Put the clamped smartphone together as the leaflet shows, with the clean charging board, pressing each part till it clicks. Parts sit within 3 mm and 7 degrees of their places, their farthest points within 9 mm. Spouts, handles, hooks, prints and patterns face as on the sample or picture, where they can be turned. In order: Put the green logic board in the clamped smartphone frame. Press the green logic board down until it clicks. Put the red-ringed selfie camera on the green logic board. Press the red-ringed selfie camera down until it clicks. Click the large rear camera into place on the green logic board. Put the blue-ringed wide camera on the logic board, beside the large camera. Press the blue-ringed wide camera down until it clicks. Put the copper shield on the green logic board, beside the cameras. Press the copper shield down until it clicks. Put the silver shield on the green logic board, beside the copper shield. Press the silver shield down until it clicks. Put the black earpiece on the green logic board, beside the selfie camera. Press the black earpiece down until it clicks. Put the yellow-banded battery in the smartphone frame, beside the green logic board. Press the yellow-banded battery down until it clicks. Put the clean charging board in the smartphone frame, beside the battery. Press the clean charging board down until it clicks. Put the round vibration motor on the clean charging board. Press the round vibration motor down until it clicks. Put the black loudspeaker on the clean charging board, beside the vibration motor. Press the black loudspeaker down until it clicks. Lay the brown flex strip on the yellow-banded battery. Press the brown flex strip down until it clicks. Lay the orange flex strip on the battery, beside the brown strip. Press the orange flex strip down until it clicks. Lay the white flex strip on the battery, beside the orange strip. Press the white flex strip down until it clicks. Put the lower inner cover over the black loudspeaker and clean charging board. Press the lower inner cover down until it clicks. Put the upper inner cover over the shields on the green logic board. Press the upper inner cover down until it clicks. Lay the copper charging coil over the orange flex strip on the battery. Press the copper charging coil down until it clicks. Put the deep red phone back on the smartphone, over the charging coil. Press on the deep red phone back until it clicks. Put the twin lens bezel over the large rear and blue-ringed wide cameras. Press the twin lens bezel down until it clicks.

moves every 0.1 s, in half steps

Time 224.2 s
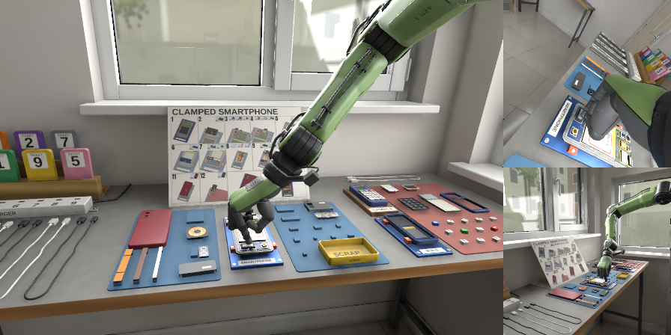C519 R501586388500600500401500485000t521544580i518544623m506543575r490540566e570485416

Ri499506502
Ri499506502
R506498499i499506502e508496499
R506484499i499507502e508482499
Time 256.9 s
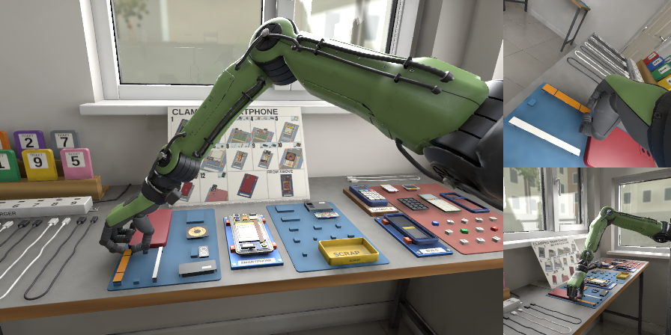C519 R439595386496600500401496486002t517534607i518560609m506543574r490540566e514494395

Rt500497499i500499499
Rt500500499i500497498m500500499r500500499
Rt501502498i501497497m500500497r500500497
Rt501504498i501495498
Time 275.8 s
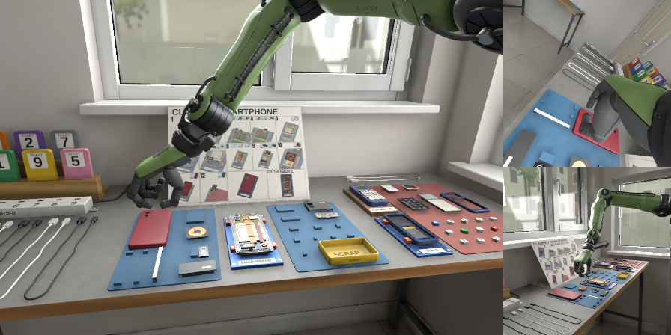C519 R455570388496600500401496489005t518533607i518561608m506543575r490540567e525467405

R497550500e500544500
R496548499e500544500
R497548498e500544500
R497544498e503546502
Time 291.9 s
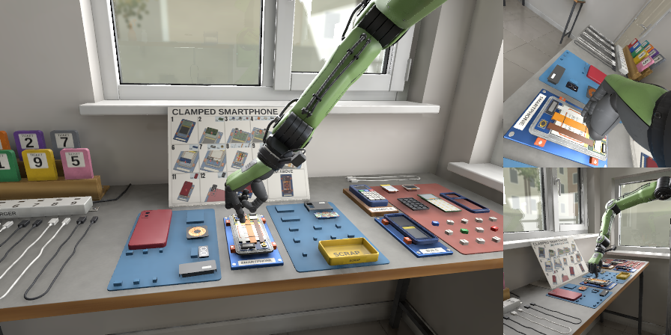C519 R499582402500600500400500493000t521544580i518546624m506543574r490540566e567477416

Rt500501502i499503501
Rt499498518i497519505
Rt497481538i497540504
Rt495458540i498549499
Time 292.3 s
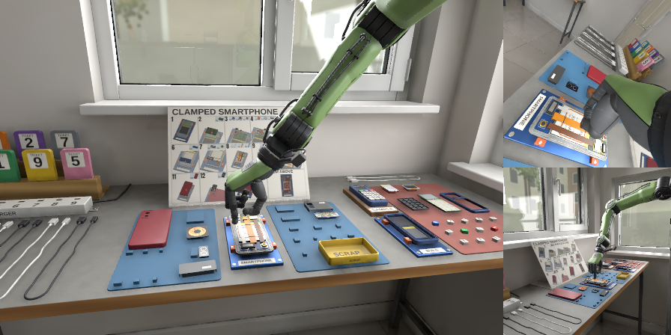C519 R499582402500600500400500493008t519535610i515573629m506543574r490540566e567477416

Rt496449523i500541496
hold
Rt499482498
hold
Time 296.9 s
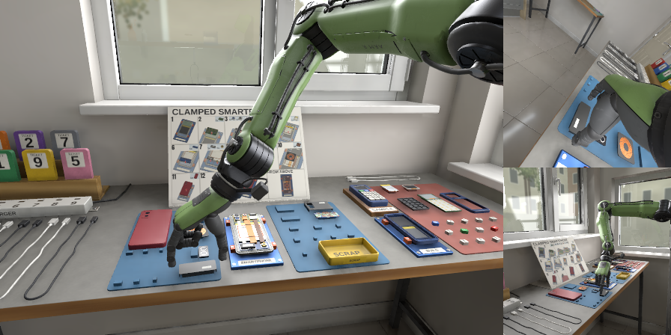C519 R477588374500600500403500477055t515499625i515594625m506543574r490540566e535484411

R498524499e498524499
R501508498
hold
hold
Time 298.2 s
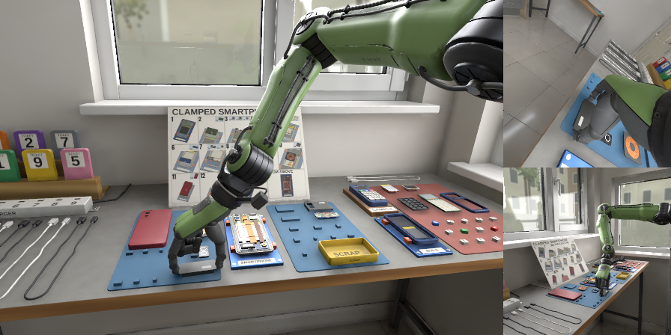C519 R477592374500600500403500477045t515506625i515587625m506544570r490540562e535487412

Rm500500497r500500497
R500500500m500500497r500501497
R500494500
R500482500m500500497r500501497e497480498
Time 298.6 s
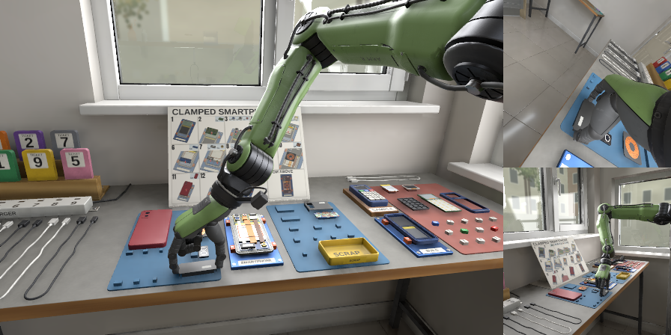C519 R477592374500600500403500477045t515506625i515587625m506544567r490541559e535487411

R500468500e497466498
R501456498e500460500
R503446500t500513500m500501498r500501499e502456501
R502444501e502456501
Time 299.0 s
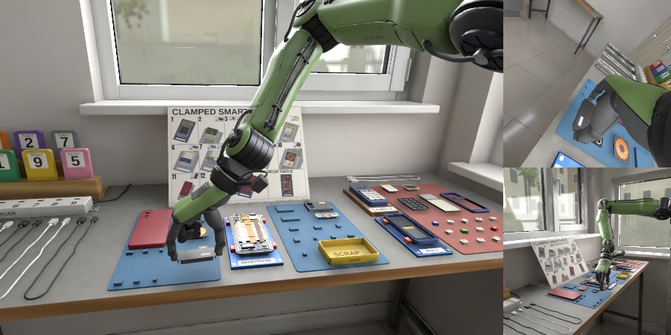C519 R477585373500600500403500477045t515506625i515587625m506544564r490542557e535478411

R502446501e500456500
R503448502e500456500
R503446502e500456500
R505450504e500456500
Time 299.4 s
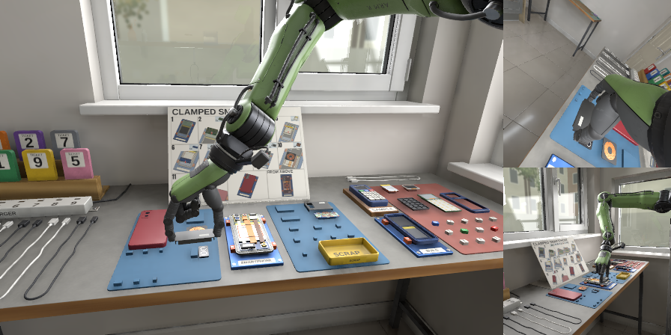C519 R477573373499600500403499477045t515506625i515587625m506545563r490543556e535468411

R505448504e500456500
R505450504e498456499
R503448502e498454499
R503450502e498456499
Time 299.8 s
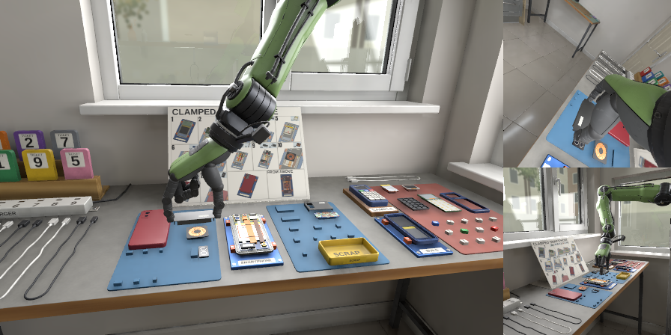C519 R477563373499600500403499477045t515506625i515587625m506545563r490543556e535458411

R503458502e498456499
R503470502e498464499
R502486501e498484499
hold
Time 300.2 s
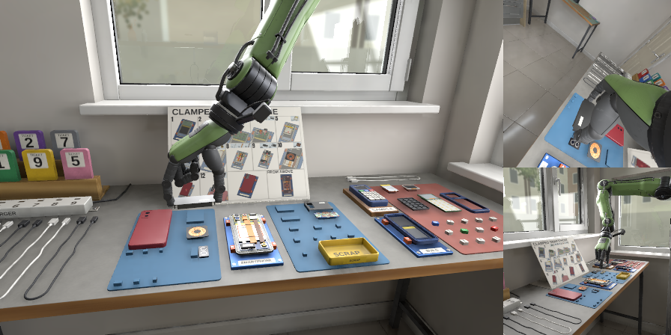C519 R477556374500600500403500477045t515506625i515587625m506545563r490543556e535451411

hold
hold
hold
R517514507
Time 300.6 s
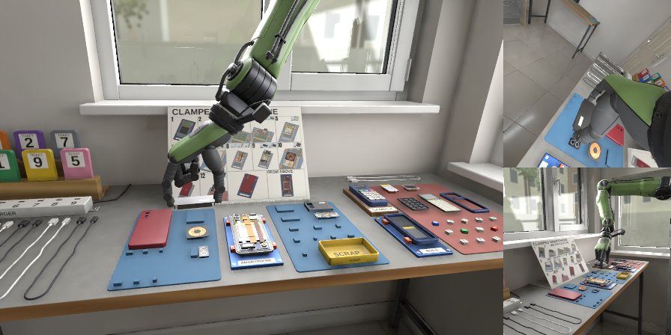C519 R478557374500600500403500477045t515506625i515587625m506545563r490543556e535451411

R535530516500502500500
R554546528500504500500
R564556535500504500500
R567562534500504500500
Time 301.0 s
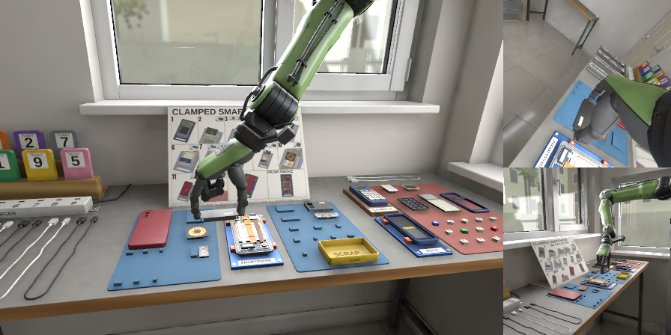C519 R488566379500600500402500479045t515506625i515587625m506545563r490543556e549463416

R566562532500504500500
R560558530501504498500
R555552526501504498500
R542542521
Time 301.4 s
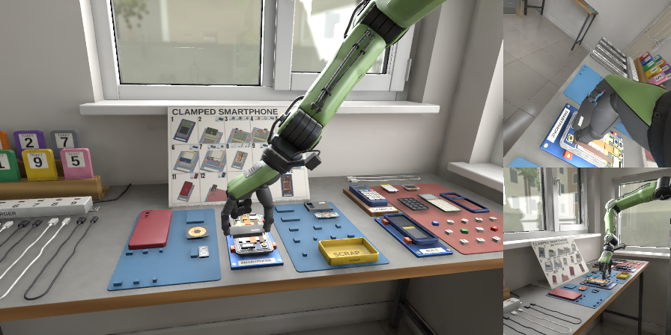C519 R502580386500600500402500482045t515506625i515587625m506545563r490543556e568476416

R529530514500502500500
R514514508
R504504501
hold
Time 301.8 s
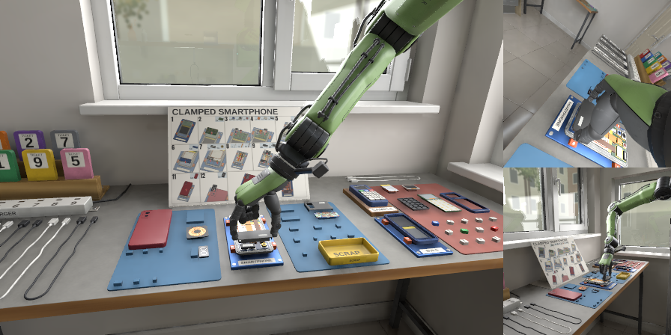C519 R505583388500600500402500483045t515506625i515587625m506545563r490543556e573480415

hold
R500500500500502500500
R500500500500504500500
hold
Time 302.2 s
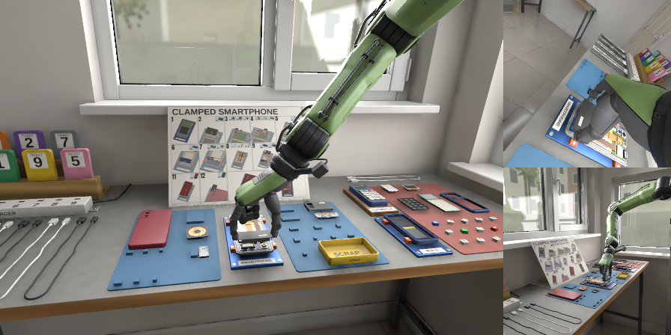C519 R505583388500600500401500484045t515506625i515587625m506545563r490543556e573481415

hold
hold
R500508500e500508500
R500522500e500522500
R498528499t501512500r500501500e500530500
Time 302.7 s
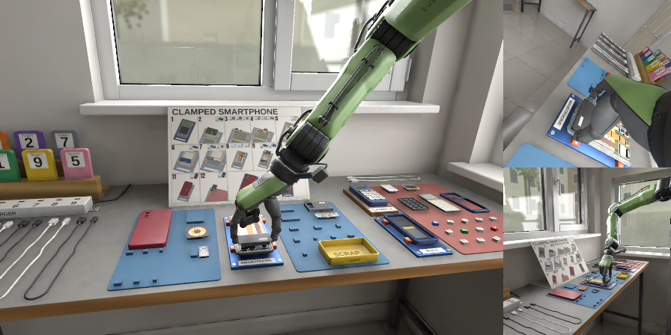C519 R505586388500600500401500484045t515506625i515587625m506545563r490543556e573483415

R498522499e497522500
hold
hold
hold
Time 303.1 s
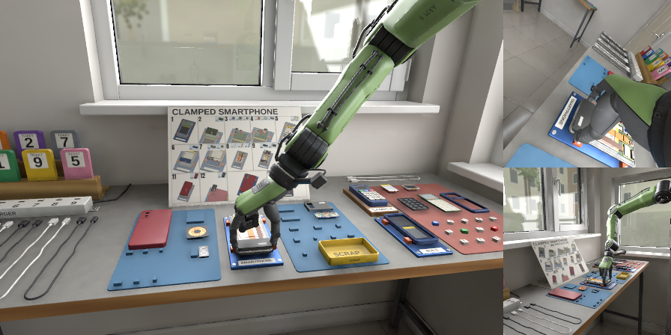C519 R505588388500600500401500484045t515506625i515587625m506545563r490543556e573486415

hold
Rt501511500i500490500
Rt500504500i500496500
Rt500499500i500501500
Rt500498500i500502500
Rt500497500i500503500
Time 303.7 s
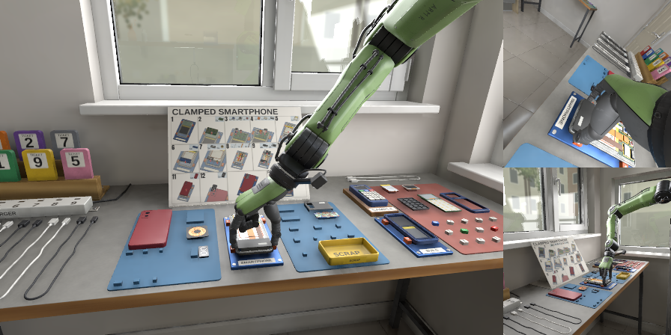C519 R505588388500600500401500484048t515504625i515589625m506545563r490543556e573486415

Rt500496500i500504500
Rt500497500i500504500m500500502r500499501
Rm500499506r500498505
Rm500500506r500499505
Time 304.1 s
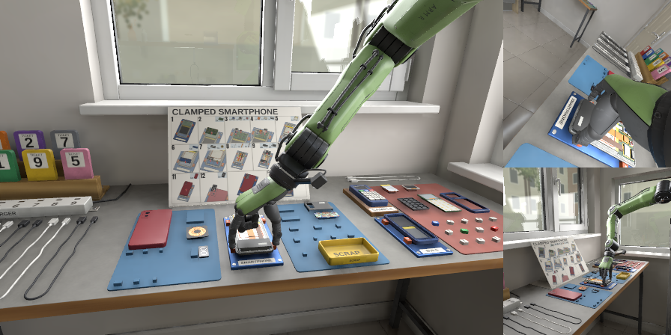C519 R505588388500600500401500484053t515501625i515593625m506544567r490542559e573486415

Rt500499500m500500506r500499505
Rm500500505r500499505
Rm500499504
Rm500500503r500499503
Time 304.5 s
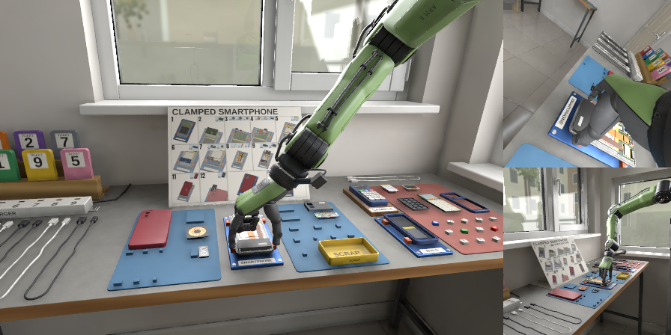C519 R505588388500600500401500484053t515500625i515593625m506543573r490541565e573486415

hold
R500492500m500500501e500492500
R500478500e500478500
R500464500e500464500
R501462498e501462498
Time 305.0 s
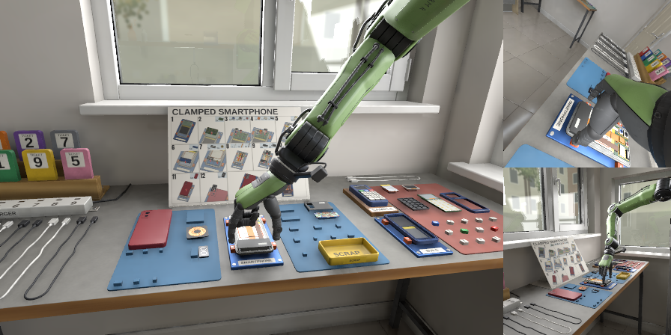C519 R505584388500600500401500484054t515500625i515593625m506544574r490540566e573481415

R501472498e503472500
R500488500
hold
hold
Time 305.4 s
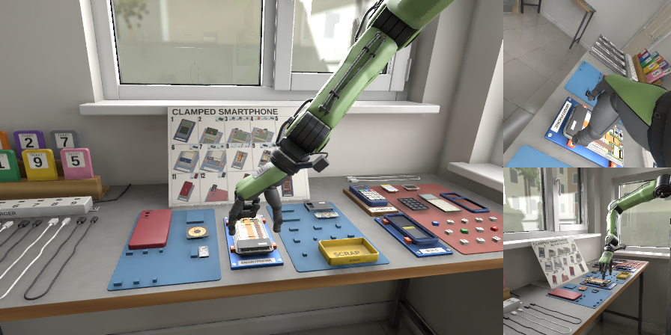C519 R505580388500600500401500484054t515500625i515593625m506544574r490540566e573478415

hold
hold
Rt501501500i500502500
Rt523514501i502510498m500500510r500500503
Rt549539492i505525492m498517538r499502523
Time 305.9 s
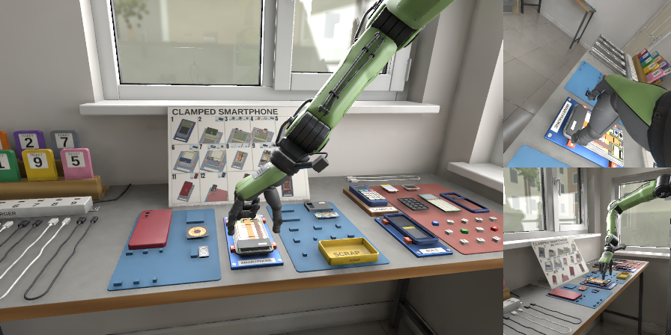C519 R505580388500600500401500484052t522503625i515597625m506543577r490540567e573478415

Rt554564473i508540479m497565549r496534551
Rt528577457i510537475m498599521r493587539
Rt493566458i507523481m500589486r493600503
Rt481540474
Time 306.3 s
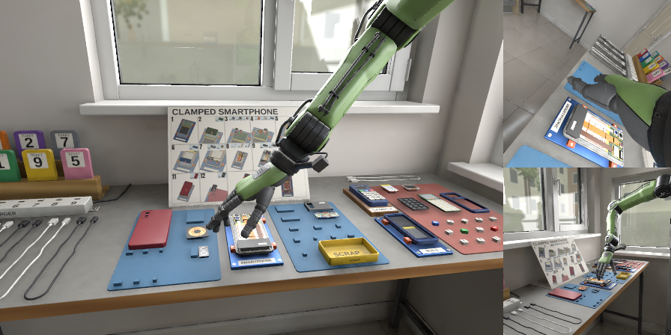C519 R505580388500600500401500484038t573586585i526641600m503638616r483620616e573478415

Rt486516490i500501499m501510492r500517490
Rt495500501i495485514m500485511r501498502
Rt496485510i490455528m500441521r502467518
Rt488470513i492424526m501406493r505421506
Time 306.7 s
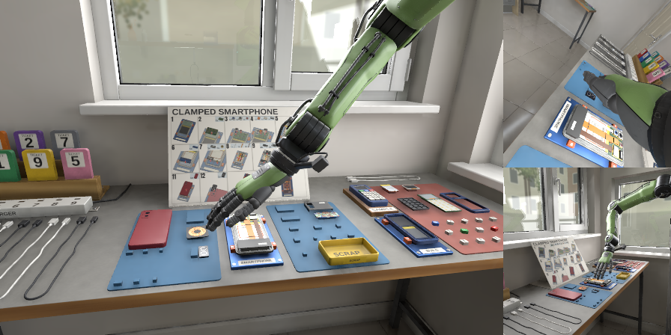C519 R505580388500600500401500484021t558600578i523633607m504639615r483636606e573478415

Rt477459506i497424510m502417458r506411471
Rt469458495i501451499m502457454r505441447
Ri500481496m501490475
Rt489487495i500494498m501498493
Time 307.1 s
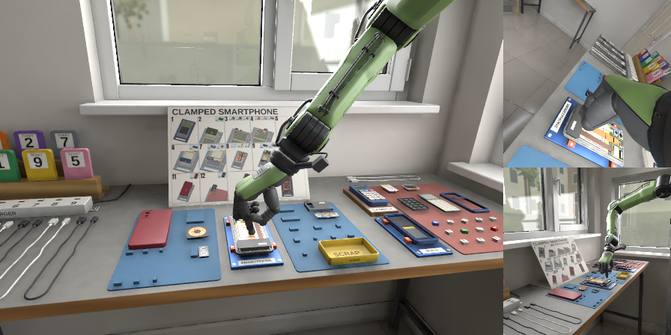C519 R505580388500600500401500484000t531554584i517552626m506544581r490541575e573478415

Rt496497498i500496499m500500495r500499495
R502500501t498498499
R505506506r500500499
R507508510i500499500
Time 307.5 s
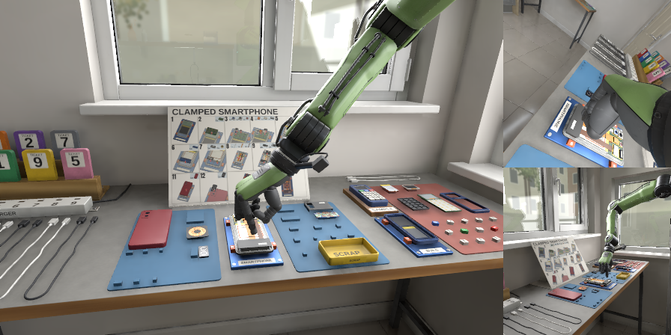C519 R505580388500600500401500484000t523545581i517548625m506544574r490540566e573478415

R504506508t498500500
hold
hold
hold
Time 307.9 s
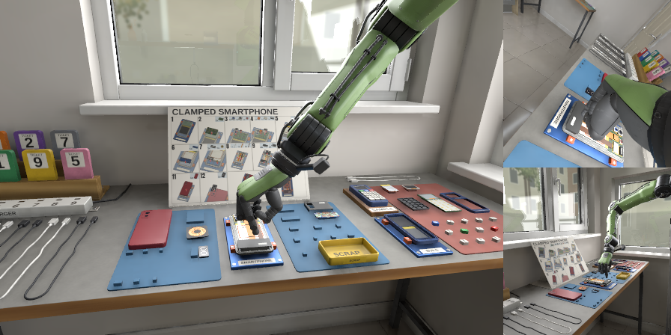C519 R506581389500600500401500484000t521544580i517548624m506544574r490540566e574479415

hold
hold
R500512500e500512500
R500526500e500528500
R498532499e500534500
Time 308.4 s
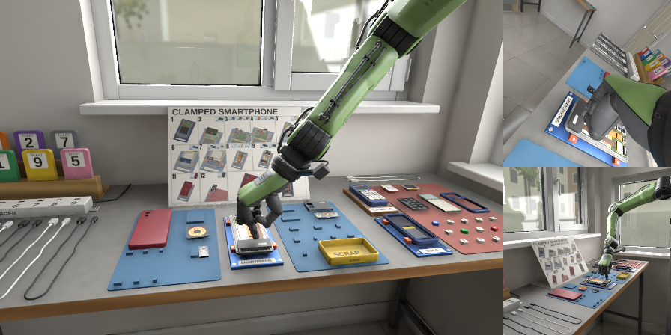C519 R506585390500600500401500484000t521544580i517548624m506544574r490540566e574481414

R498524499e500526500
Re500512500
R506508499
hold
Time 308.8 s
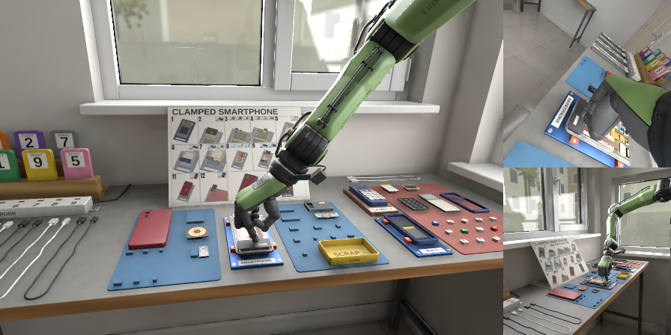C519 R505586389500600500401500484000t521544580i518544623m506544574r490540566e573484415

Ri499505502
hold
R507506500i499507502
R507496500i499508503e507496498
R506480499i499507502e508480499
R503460500i499505502e500460500
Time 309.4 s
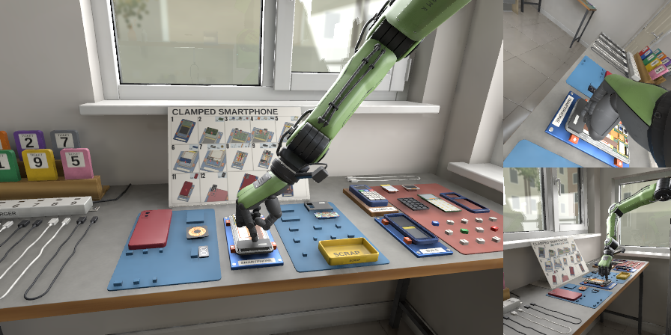C519 R506585389500600500401500484000t521544580i517548625m506544574r490540566e574482415

R501446498i500501500e489444504
R503442500i500499500e484440505
R502446501e490446503
R503452502e497454500
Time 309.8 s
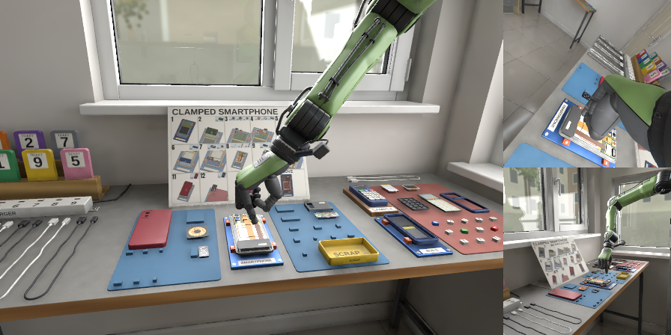C519 R505573389502600500401502484000t521544580i517548625m506544574r490540566e572470415

R503454502e501456498
R504460501e510466497
R503472500e516480495
hold
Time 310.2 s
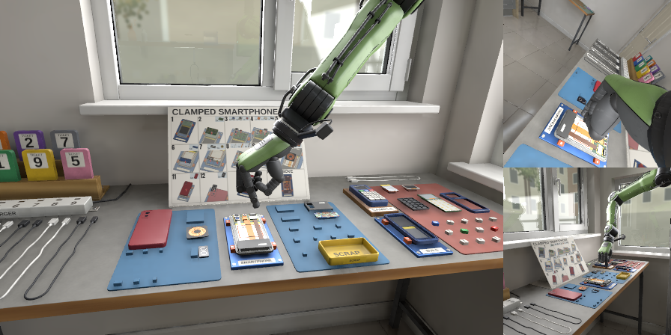C519 R506565389500600500401500484000t521544580i517548625m506544574r490540566e574462415

hold
hold
hold
hold
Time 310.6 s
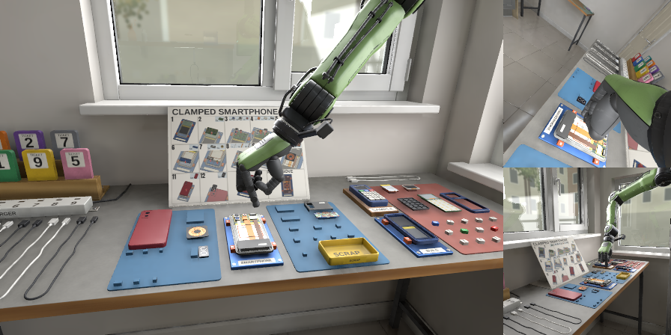C519 R506565389500600500401500484000t521544580i517548625m506544574r490540566e574462414

Rt500500501i499502501
R500500500t500500513i499513503
Rt498486535i498533504
R500500500t495459541i498548500
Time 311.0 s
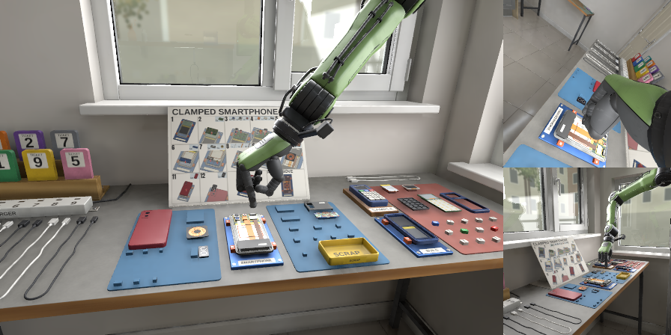C519 R506565389500600500401500484000t520543597i516561628m506544574r490540566e574463414

Rt495447527i499545496
hold
Rt499480498
Rt500493498
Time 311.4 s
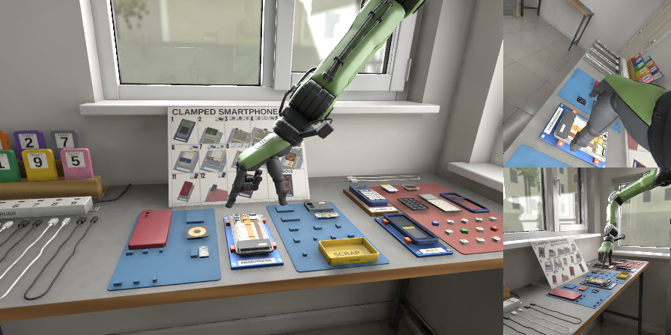C519 R506565389500600500401500484068t515491624i515604624m506544574r490540566e574462415

hold
hold
R512514514t500509501i500494501
R526530532i500490501
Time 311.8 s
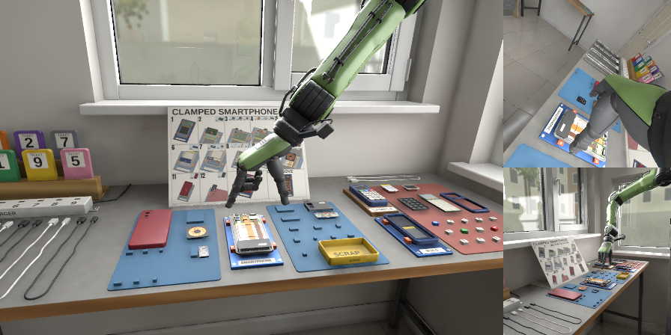C519 R507566390500600500401500484068t515490623i515602625m506544574r490540566e575463414

R542544551t500508501i500495501
R554548562t500504500i500499499
R560548570t500504501i500501500
R562542574t500508501i500495501m500500498r500500499
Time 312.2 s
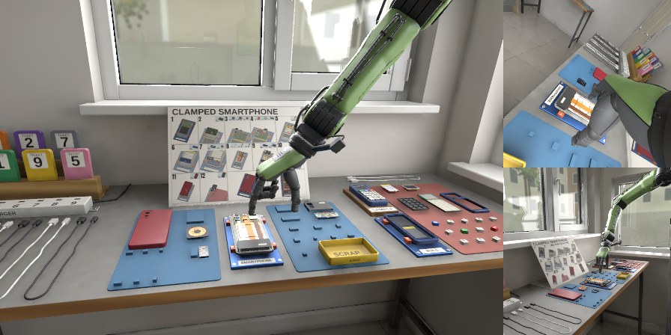C519 R517576403500600500401500484056t515499624i515596626m506544574r490540566e583469411

R564532575t500502500i500499500m500499500r501500500
R566524576t500505500i500495500m500500499r500500499
R566516579t500507500i500492500m500500497r500500497
R566508579t499496499i500501499m500500501r500500501
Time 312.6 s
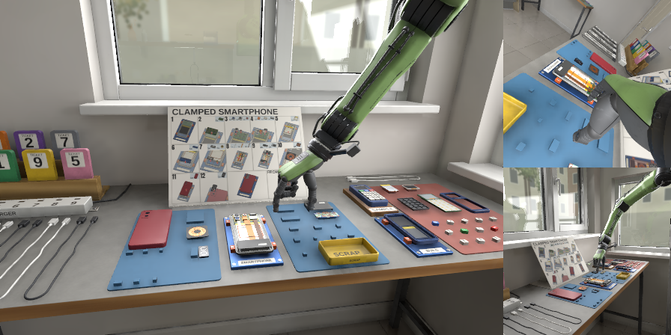C519 R531582420500600500401500484046t515506625i515590626m506544572r490540565e587472409

R566498579
R566490576r500500502
R560482570500498500500t500497500i500502500
R552478561
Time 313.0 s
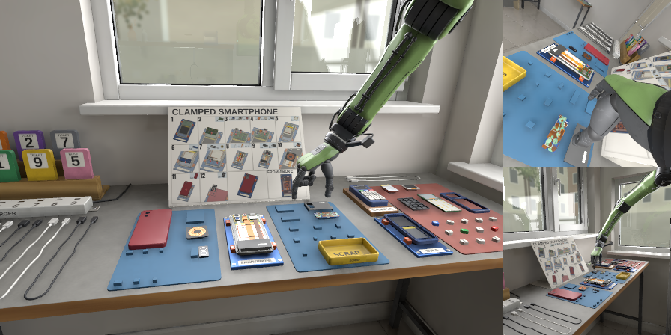C519 R545580436500600500401500484054t515499624i515594625m506543574r490540566e589473408

R540478547
R528482533
R514490518
hold
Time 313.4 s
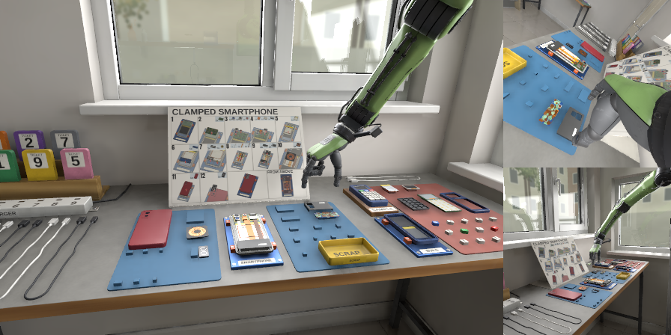C519 R552576444500600500401500483055t515499624i515594625m506543574r490540566e589472408

hold
hold
R500506500
R500518500e500518500
R500532500e500532500
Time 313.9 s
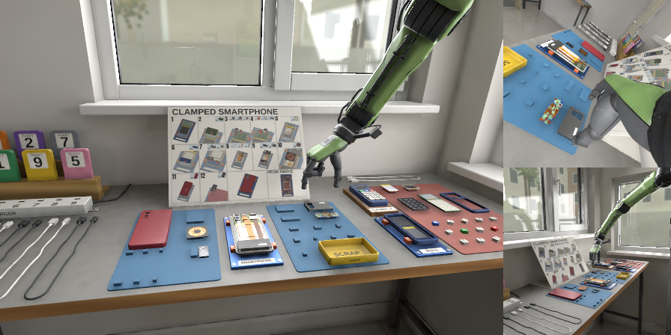C519 R552578444500600500401500483055t515499624i515594625m506543574r490540566e588474408

R500538500e500538500
R500532500e500532500
R500516500
hold
